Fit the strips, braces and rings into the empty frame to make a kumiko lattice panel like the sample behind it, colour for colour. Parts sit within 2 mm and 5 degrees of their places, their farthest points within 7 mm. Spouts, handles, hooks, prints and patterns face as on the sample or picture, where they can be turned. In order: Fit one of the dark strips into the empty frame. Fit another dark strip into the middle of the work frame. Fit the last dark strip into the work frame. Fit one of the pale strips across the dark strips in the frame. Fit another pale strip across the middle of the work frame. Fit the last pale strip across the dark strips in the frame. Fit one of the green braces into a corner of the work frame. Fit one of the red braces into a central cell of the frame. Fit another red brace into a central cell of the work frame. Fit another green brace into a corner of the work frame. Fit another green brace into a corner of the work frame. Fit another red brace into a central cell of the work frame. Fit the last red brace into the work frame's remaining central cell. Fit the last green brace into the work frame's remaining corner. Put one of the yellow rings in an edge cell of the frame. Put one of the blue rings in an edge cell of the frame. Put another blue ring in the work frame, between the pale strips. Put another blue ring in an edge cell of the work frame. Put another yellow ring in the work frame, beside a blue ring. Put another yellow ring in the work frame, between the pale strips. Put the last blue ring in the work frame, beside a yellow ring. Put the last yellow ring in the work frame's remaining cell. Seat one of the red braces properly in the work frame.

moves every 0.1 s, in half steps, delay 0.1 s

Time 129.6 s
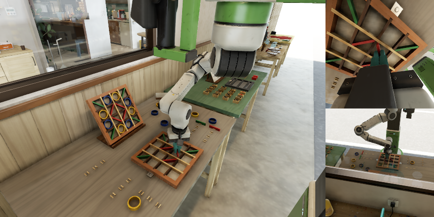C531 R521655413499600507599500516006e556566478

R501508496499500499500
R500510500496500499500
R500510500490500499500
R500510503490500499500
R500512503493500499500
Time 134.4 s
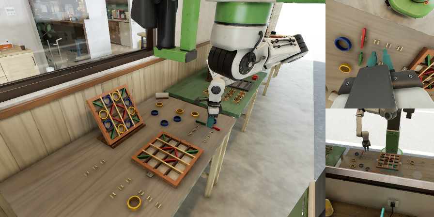C531 R573648459500600500478500403020e635538439

R536504532500538500500e515510473
R536508532500538500500
R533512529500538500500
R525518523500532500500
R516520515500524500500
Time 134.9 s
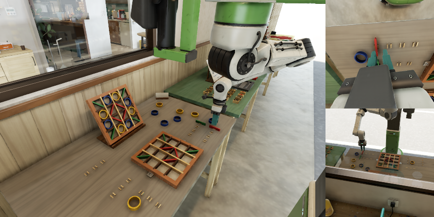C531 R581651467500600500446500416020e638542434

R507518507500514500500
R504514501
hold
R500502500
hold
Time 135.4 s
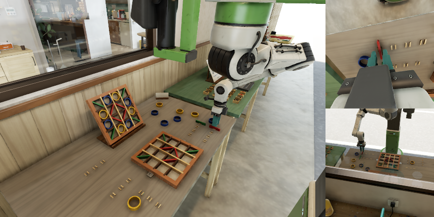C531 R582654468500600500441500419020e638544434

hold
R500508500
R500518500
R499522499
R499520499
R500518500
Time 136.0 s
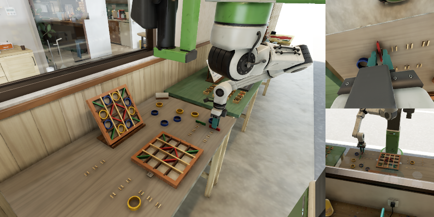C531 R582658468500600500441500419020e637547434

R500514500
R500508500
hold
hold
R500500500501500499480
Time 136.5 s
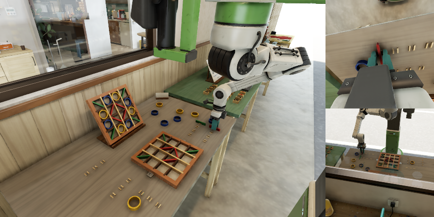C531 R582660468500600500441500419020e636549434

hold
R500500500500500500500
hold
hold
hold
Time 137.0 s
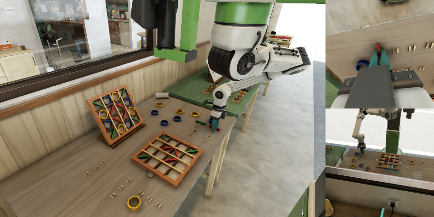C531 R582661468500600500441500419007e636549435

hold
hold
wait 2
R500474500
R499448499500498500500
R490446490500488500500e507462496
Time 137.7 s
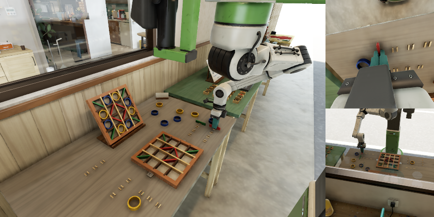C531 R582657468500600500441500419006e637548434

R477460484500478500500
R465472475500470500500
R457478470500464500500
R452486466500460500500
R452492466500460500500
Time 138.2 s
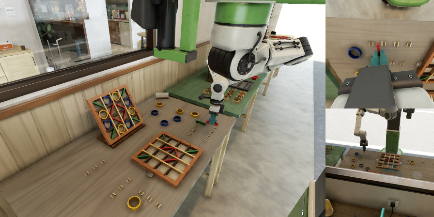C531 R573648461500600501467501406006e635539439

R451498464500462500500
R452500466503462500500
R452500466503462500500
R452498466500462500500
R454498464500462500500
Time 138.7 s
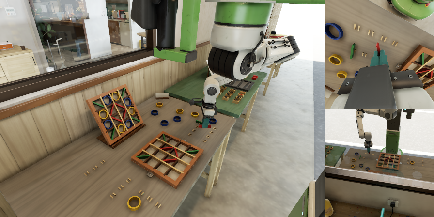C531 R560647452500600502502502400006e628541448

R454500464501462499500
R451500464501460499500e459526541
R451500464501460499500e453524544
R452498466500462500500e452520542
R452500466500462500500
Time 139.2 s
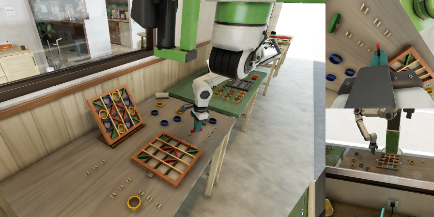C531 R547647443500600503538503407006e616546460

R452500466501462499500
R451500464501462499500
R451498464501462499500
R452498466501460499500
R452500466501460499500
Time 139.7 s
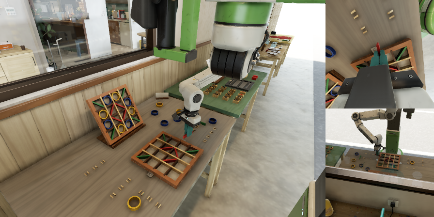C531 R535647434500600504568503427006e598553471

R452500466501462499500
R452500466501462499500
R452500466501462499500e416526522
R451500464501462499500
R454498464501462499500
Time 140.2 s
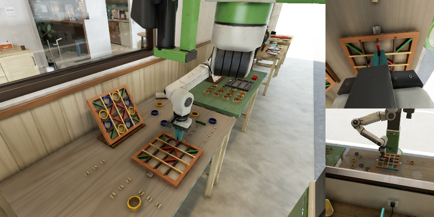C531 R523648425500600505588503452006e579558477

R454498464501460499500
R452500466501460499500
R452502466501462499500
R452504466501462499500e412514494
R452508466501462499500e416516489
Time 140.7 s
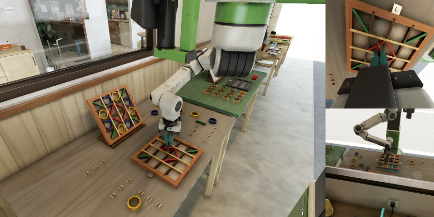C531 R509648415499600506599502490006e549563479

R457514467501462499500
R467518477501468499500
R477520484501476499500
R488518492500486500500
R497514497
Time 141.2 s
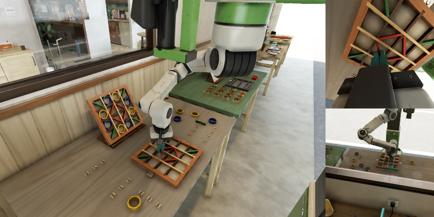C531 R501653409499600507599500516006e534565476

hold
hold
R500500500
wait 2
R500504500
R500508500
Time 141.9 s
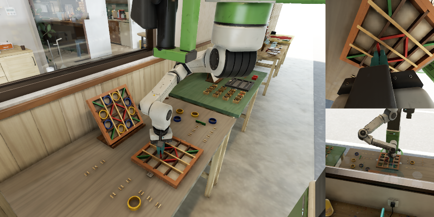C531 R501654410498600507599500516006e534566476

R500510497
R501510496499502499500
R501510496496502499500
R500508500493500499500
R500510500490500499500
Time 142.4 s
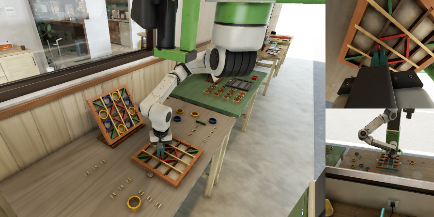C531 R501656409499600504599500515006e535567476

R500514503490500499500
R500514503
R501512501
R500512500
R500512500
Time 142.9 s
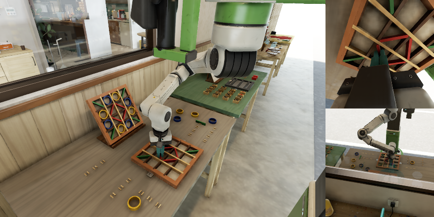C531 R501659409500600500599500515006e538567476

R501510501
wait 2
R501504501501500499510
R501502501
R501500501500500500500
hold
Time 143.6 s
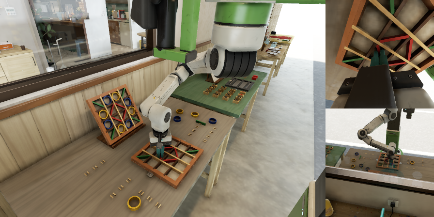C531 R501659409500600500599500515006e537567476

hold
R500496500
R500480500
R501464501500502500504e506484506
R507460510500510500500e523480511
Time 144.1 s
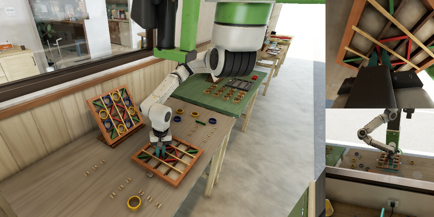C531 R501656409500600500599500515016e538565477

R516466518500522500500e538482512
R526472530500532500500e560482513
R533480537500536500500e575486511
R538488542500538500500
R538494542500538500500
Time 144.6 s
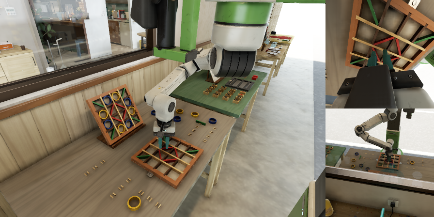C531 R507649416500600500600500491020e555561480

R536496543500540500500
R536498543500540500500
R536500543501538499500
R536500543501538499500
R536500543500538500500e582488484
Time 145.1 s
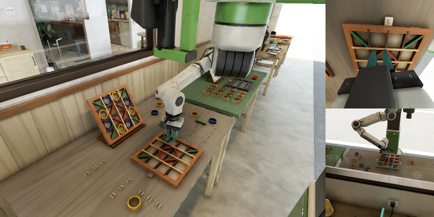C531 R516648427500600500591500459020e571557479

R539500543500538500500
R539500543500540500500
R536500543500540500500
R536500543500538500500
R536500543500538500500
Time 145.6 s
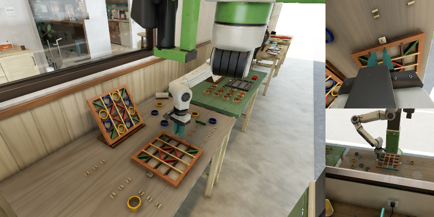C531 R527648439500600500568500427020e595553473

R536500543500538500500
R536498543500538500500
R538498542500538500500e554494466
R538500542500540500500
R536500543500540500500
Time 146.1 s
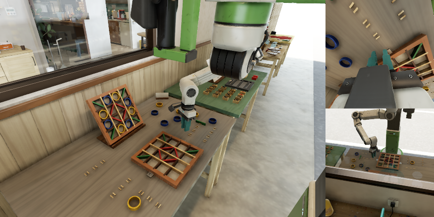C531 R536648450500600500541500409020e607550466

R536500543500538500500
R536500543501538499500
R536500543501538499500
R538498542500538500500
R538498542501538501500
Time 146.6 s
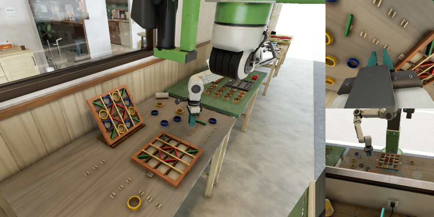C531 R547648462500600500503500400020e619548457

R536500543500540500500
R535500542500540500500e523508473
R536502543500538500500
R538504542500538500500
R536508540500538500500
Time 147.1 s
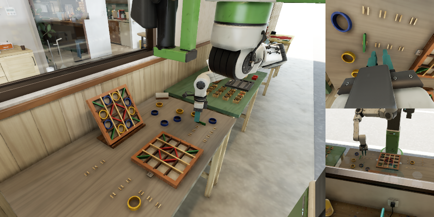C531 R557649474500600500467500406020e625549450

R533512537501538499500
R525518529501532499500
R516520521500524500500
R509518511501514501500
R503514503
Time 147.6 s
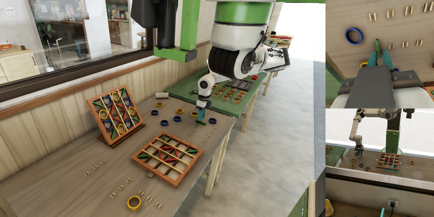C531 R563652481500600499443500418020e627552448

R500508500
R500502500
hold
hold
R500508500
R500518500
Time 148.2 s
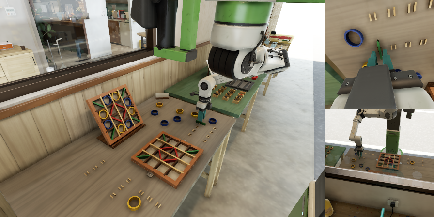C531 R564655482500600500441500419020e626554448

R499522499
R501520499
R500518500
R500514500
R500508500
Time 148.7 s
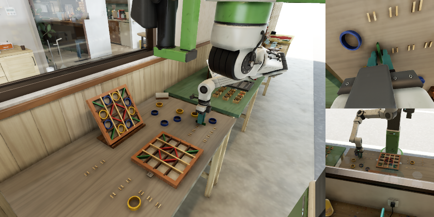C531 R564660482500600500441500419020e625557448

hold
R500500500
R500500500499500499480
hold
R500500500500500500500
hold
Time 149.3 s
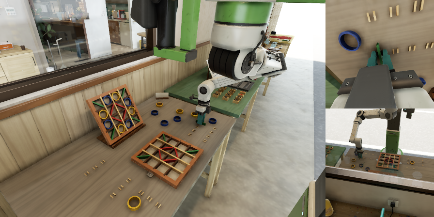C531 R564661482500600500441500419020e625558448

hold
hold
hold
hold
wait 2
R500474500
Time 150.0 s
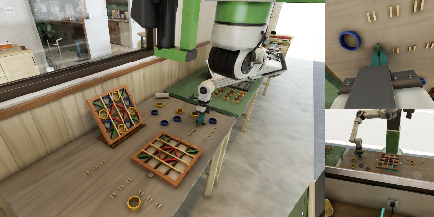C531 R564661482500600500441500419006e625558448

R499448499500498500500e513472495
R494446486500488500500
R488462472500478500500
R479470458500470500500
R475476445497464500500
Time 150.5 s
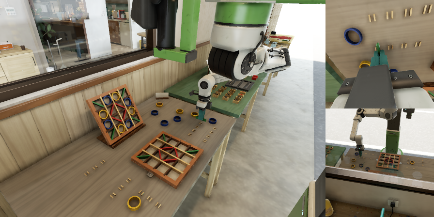C531 R562651479500600500448500415006e627551448

R472486440497460500500
R472494440497460500500
R472498440497462500500
R472498440497462500500
R472500440499460501500
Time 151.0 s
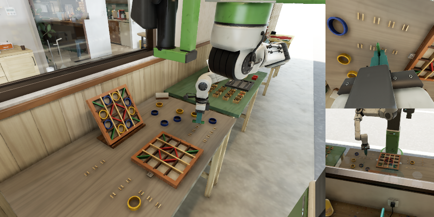C531 R555648464500600499480499402006e625547451

R473500441499460501500e481508517
R473500441499462501500e476512519
R472498440497462500500e471512525
R472500440497462500500
R470500441499462501500
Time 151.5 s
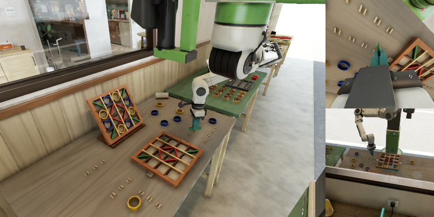C531 R547648446500600497520497402006e618550458

R472500440499462501500
R472498440499460501500
R472498440499460501500
R473500441499462501500
R473500441499462501500
